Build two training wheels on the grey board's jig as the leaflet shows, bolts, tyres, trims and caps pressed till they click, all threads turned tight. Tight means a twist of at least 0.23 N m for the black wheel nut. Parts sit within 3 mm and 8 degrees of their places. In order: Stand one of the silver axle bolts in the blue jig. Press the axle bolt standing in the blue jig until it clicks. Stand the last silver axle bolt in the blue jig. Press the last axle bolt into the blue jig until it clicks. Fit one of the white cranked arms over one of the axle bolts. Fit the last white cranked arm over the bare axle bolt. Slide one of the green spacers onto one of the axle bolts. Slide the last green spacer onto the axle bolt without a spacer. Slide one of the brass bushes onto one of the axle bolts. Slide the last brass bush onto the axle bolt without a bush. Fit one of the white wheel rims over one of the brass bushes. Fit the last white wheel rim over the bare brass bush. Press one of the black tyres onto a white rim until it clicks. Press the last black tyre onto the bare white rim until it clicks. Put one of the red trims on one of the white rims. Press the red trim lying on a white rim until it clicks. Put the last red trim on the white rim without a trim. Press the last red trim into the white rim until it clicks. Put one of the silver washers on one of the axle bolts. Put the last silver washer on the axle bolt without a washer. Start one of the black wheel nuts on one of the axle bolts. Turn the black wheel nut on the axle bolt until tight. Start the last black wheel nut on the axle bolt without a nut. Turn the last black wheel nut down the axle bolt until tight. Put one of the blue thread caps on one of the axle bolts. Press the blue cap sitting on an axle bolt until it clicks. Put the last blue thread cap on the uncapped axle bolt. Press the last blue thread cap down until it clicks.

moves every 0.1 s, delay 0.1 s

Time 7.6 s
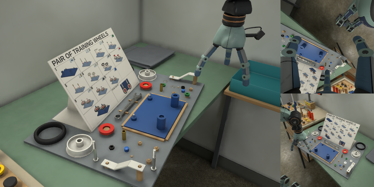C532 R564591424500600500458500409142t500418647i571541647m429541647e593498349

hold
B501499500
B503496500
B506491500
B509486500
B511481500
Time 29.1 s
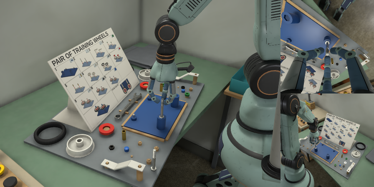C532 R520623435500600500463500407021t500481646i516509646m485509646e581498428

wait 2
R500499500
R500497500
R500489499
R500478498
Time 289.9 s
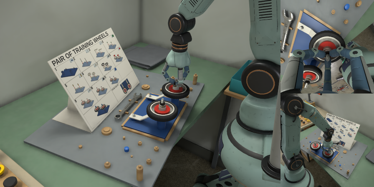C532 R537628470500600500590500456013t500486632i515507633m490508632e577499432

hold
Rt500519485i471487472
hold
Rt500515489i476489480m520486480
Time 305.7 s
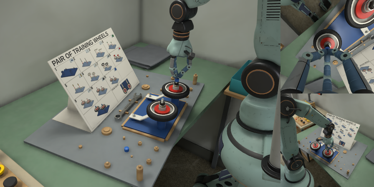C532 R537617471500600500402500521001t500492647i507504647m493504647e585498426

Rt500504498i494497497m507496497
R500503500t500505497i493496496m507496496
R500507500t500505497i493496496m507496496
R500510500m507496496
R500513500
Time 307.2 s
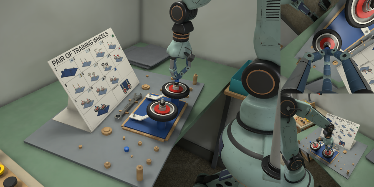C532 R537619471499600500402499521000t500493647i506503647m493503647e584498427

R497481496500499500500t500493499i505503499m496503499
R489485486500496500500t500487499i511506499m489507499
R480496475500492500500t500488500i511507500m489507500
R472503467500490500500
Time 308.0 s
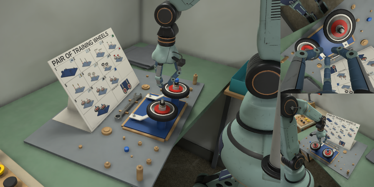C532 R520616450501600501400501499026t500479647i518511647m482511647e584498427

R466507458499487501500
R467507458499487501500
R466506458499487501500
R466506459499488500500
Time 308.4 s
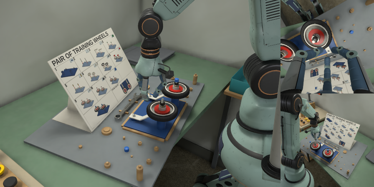C532 R506618431500600501402501480026t500479647i518511647m482511647e574500428

R467507459499488500500
R468509460499488501500
R469514462499488501500
R478527473499492500500
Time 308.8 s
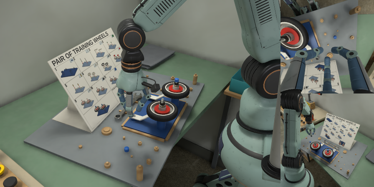C532 R492621414500600501407501463026t500479647i518511647m482511647e561504425

R487539484499495500500
R495540494
R499534499
R500525500500500501500
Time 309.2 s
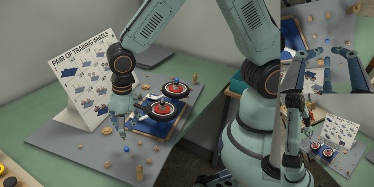C532 R487637408501600500410501457026t500479647i518511647m482511647e547511422

R500515500
R500507500
hold
hold
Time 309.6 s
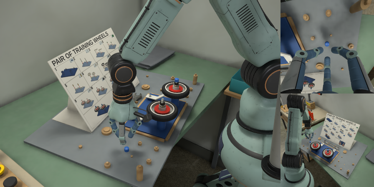C532 R487642408500600500410500457026t500479647i518511647m482511647e542514421

R500500500
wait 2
R502508500
R503516499
R504521498
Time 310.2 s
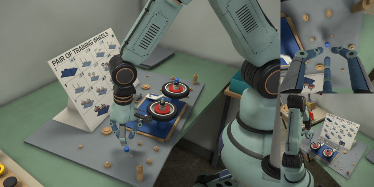C532 R488645408500600500410500457026t500479647i518511647m482511647e542515421

R503521498
R502518499
R501514500
R501508500
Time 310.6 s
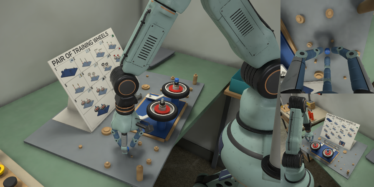C532 R488653407500600500410500457026t500479647i518511647m482511647e537519420

hold
R500500500
Rt500505500i496497500m505497500
hold
Rt500505500i496497500m505497500
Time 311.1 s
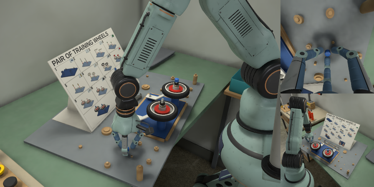C532 R489654407500600500410500457025t500480647i518510647m483510647e535520420

Rt500505500i495497500m505497500
Rt500505500i495498500m505497500
Rt500501500i499499500m502499499
Rt500504498i495497497m506496496
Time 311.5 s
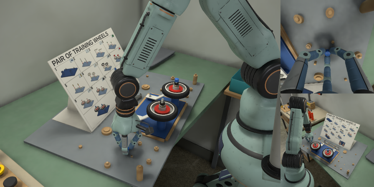C532 R489654407500600500410500457014t500486647i513508648m487508648e535520420

Rt500507496i491494494m510494494
Rt500509495i488493493m512493493
hold
hold
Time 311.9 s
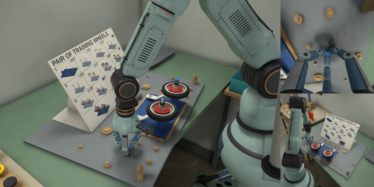C532 R489654407500600500410500457012t500487647i512507646m488507647e535520420

R500493500
R500485500
R502474502
R506465505
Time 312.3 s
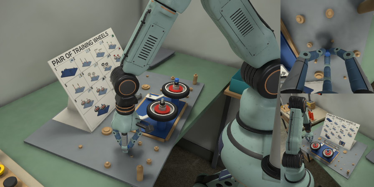C532 R489651407500600500410500457012t500487646i512507646m488507646e537518420

R515463513
R523465521
R528468525
R529470526
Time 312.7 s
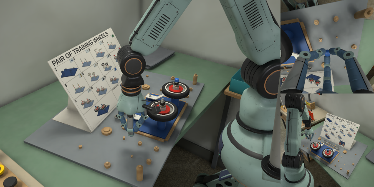C532 R495636412500600500410500457012t500487646i512507646m488507646e551509424

R529470526
R529469526
R529469526
R528470526
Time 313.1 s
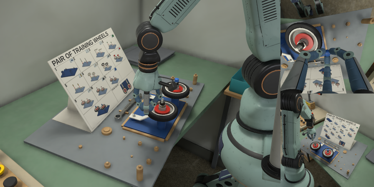C532 R507623424500600500410499457012t500487646i512507646m488507646e571501427

R525475523
R520481518
R512493511
R505503506
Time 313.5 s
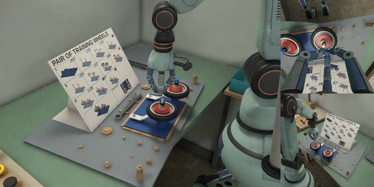C532 R518612433500600500410499457012t500487646i512507646m488507646e588497427

R501504503
hold
hold
Ri490493494m511495494
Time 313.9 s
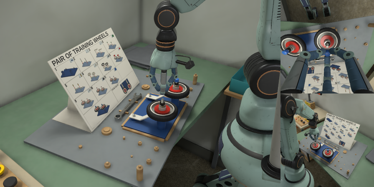C532 R519613435500600500410500457012t500487646i512507646m488507646e588497426

R500501500
hold
hold
hold
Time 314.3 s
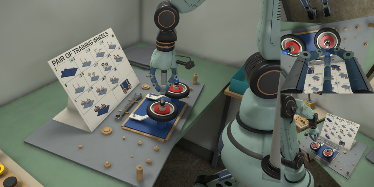C532 R519613435500600500410500457012t500487646i513507646m489507646e588497426

R500505499
R501510499
R501513499
R501514499i489493494m510494495
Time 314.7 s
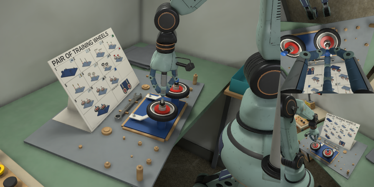C532 R520615435500600500410500457012t500487646i513507646m489507646e586497427

R500512500
R501509500
R501508500
R500506500t500506497i492495495m508495496
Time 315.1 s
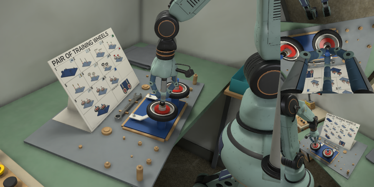C532 R520620435500600500410500457012t500487646i513507646m488507646e583498427

R499504500t500502499i497498499m503498499
Rt500499500i501501500m499501500
Rt500497500i503502500m497502500
Rt500495500i504503500m496503500
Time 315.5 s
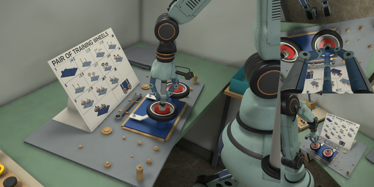C532 R520622435500600500410500457014t500485647i513507647m488507647e581498427

Rt500494500i505503500m495503500
Rt500497500i503502500
Rt500499500i501501500m498501500
hold
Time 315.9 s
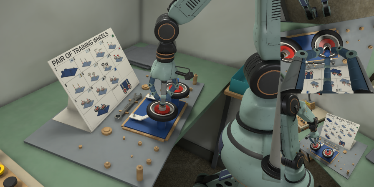C532 R520622435500600500410500457025t500480647i518510646m483510647e581498428

hold
R500495500
R501491500
R501490500
R500491500
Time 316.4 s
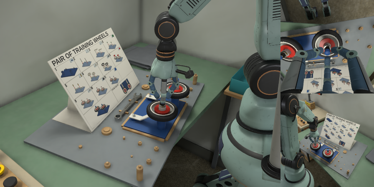C532 R520620435500600500410500457026t500480647i518510646m482511647e583498427

R499494500
hold
hold
Rt500505500i496498500m504497500
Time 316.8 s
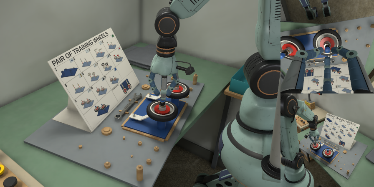C532 R520617435500600500410500457026t500480647i518510646m482511647e585498427

hold
Rt500505500i496498500m504497500
Rt500505500i496498500m505497500
Rt500505500i496498500m505497500
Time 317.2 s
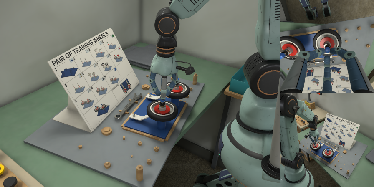C532 R520617435500600500410500457016t500485647i514508647m486508647e585498427

Rt500505500i496497500m505497500
Rt500505500i496497500m505497500
Rt500505500i496497500m505497500
Rt500505500i495498500m505497500
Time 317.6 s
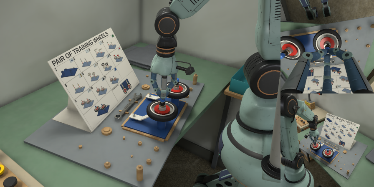C532 R520617435500600500410500457004t500491647i510505647m492505647e585498427

Ri495498500m504498499
Rt500503499i497499499m504497498
R500504500t500506497i494496496m508495495
R500507500m508495496
R500510500
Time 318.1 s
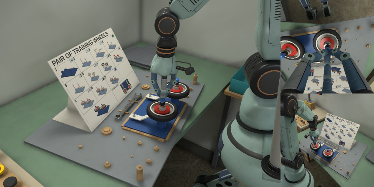C532 R520618435500600500410500457000t500493647i507504647m494504648e584498427

R501513500t500512494i487493492m515491491
R501516499t500525483i470483475m531482473
R501519499t500536470i459477455m541476452
Rt500538468i459476452m543475449
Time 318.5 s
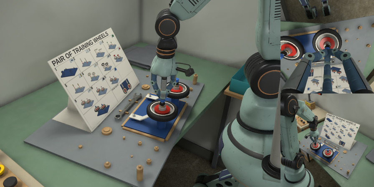C532 R520619435499600500410499457000t500494647i507504646m494504647e584498427

Rt500534472i462478458m541475453
Rt500534472i462477457
Rt500533474i463478460m540475456
R501517498t500533473i463477458m540475454
R501510498t500534472i462477457m541475453
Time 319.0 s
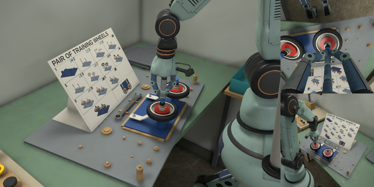C532 R520619435499600501410500457000t500496646i505504645m495505647e583498427

R501500498t500533473i463477458
R502483499t500519485i475484475m528482472
R502466502t500489498i504502496m498500494
R504464509t500468501i529516501m471516500
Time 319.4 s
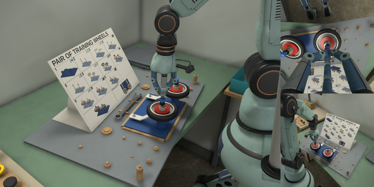C532 R520614435500600500410500457000t500494646i505503645m495503646e586498427

R505471515t500465502i531519503m468519502
R505475518500500500500m473516503
R506476519
R506476519t500496500i505503500
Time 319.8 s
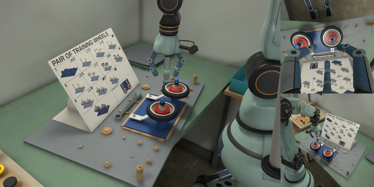C532 R522601441500600500410500457064t500459647i534520647m466520647e596497424

R506477519
R506477519
R506477519
R505481516
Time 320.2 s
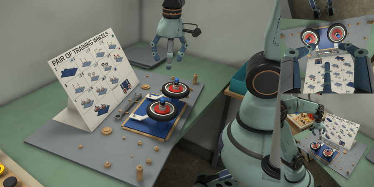C532 R525591450500600500410500457070t500457647i537521647m463521647e600497421

R504486512
R502492506
hold
hold
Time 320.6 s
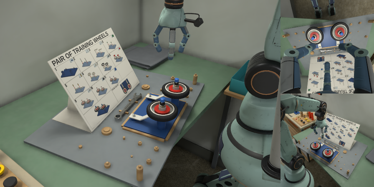C532 R526585454500600500410500457070t500457647i537521647m463522647e601497418

hold
hold
hold
hold
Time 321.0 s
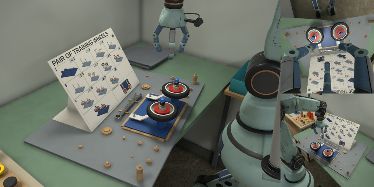C532 R526585454500600500410500457070t500457647i537521647m463522647e601497419

hold
hold
hold
hold
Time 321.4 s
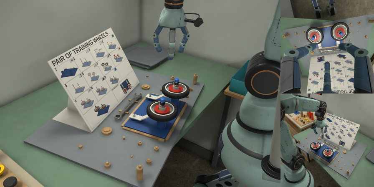C532 R526585454500600500410500457070t500457647i537521647m463522647e601497419

done
